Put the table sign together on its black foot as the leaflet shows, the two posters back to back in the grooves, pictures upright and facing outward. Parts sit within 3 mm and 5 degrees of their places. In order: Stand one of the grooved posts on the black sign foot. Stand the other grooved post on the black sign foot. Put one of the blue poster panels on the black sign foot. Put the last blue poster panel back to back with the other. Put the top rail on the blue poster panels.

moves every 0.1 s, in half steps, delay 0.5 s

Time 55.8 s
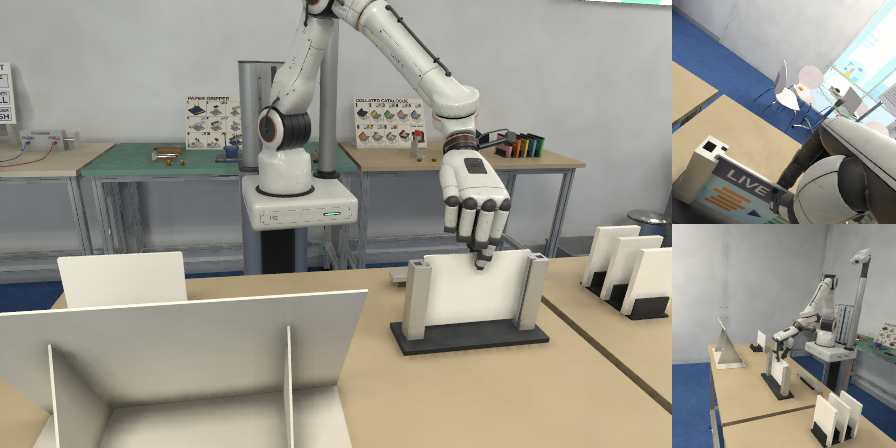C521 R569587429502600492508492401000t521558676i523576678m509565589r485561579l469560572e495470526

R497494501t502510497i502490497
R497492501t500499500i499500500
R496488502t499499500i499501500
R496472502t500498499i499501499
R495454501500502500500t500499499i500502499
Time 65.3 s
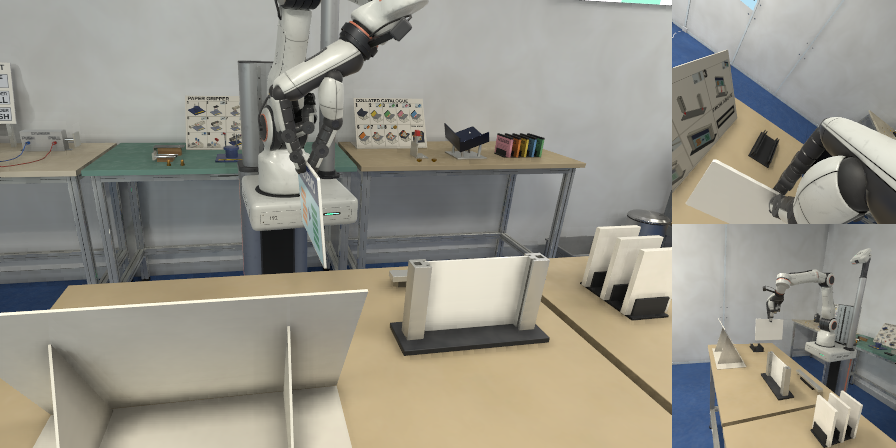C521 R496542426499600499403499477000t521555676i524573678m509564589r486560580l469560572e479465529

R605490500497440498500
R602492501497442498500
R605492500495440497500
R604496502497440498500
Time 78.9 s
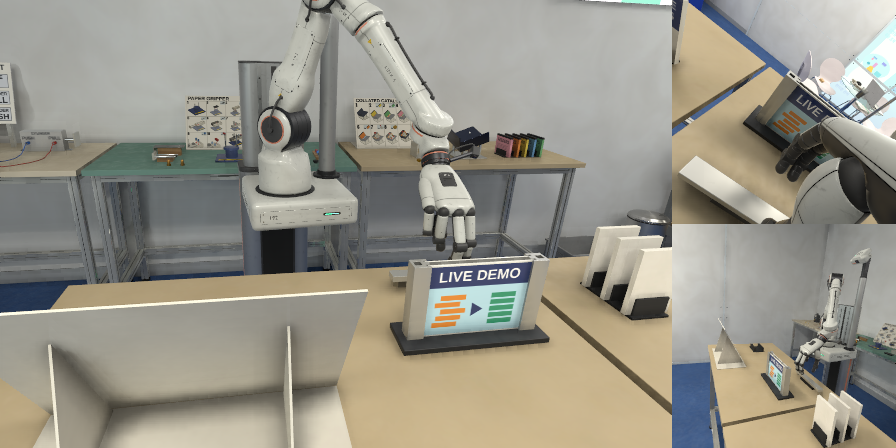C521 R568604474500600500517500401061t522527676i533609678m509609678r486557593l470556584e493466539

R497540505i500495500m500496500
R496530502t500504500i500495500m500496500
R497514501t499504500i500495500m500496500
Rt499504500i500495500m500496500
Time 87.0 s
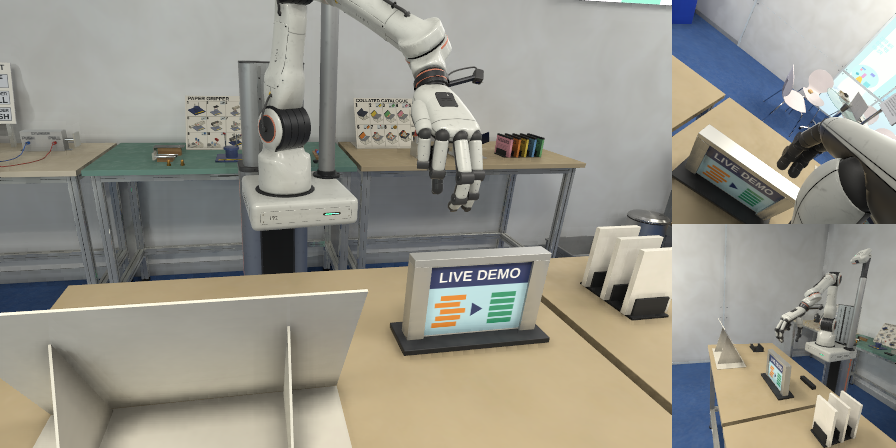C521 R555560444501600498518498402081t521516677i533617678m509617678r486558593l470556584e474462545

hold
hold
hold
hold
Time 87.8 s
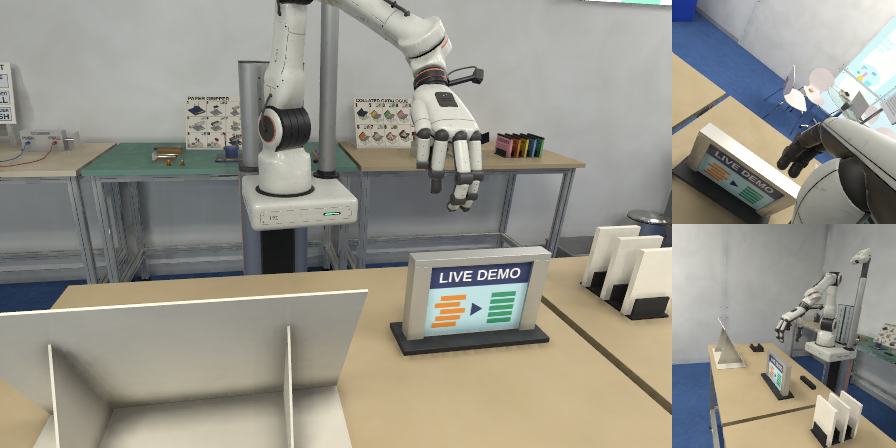C521 R555560444500600499518499402081t522516677i533617678m509617678r486557594l470556585e474462545

hold
hold
hold
hold
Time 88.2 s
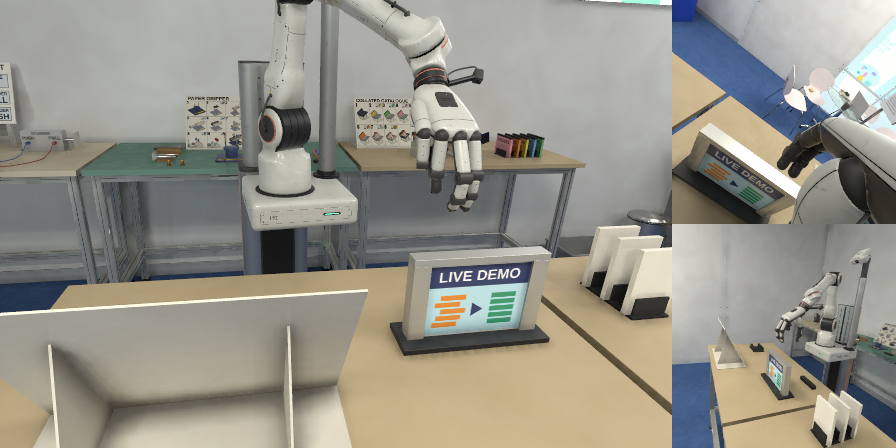C521 R555560444500600499518499402081t522516677i533617678m509617678r486557594l470556585e474462545

done
